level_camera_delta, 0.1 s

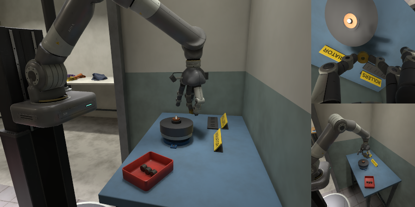R 151 243 798, 1 100 0, -25 0 97, 26, tips 0 -26 175, 30 105 172, 0 23 178, -30 105 172. Base. Camera 361, -1 26 97, 100 4 0

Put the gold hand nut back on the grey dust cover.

R465469476500458501485t500514495i500494503m500480493r500495502 B500500500
